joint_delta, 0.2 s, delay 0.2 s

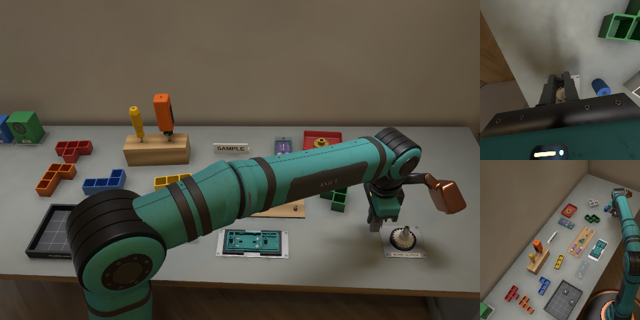R joints -18 6 98 0 76 28, 681 205 71, 0 0 -100, 17 99 0, 16. Base. Camera 308 -332 846, 9 73 -68, 98 -17 -5

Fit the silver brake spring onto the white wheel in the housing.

R531557401500543470494 B500500500
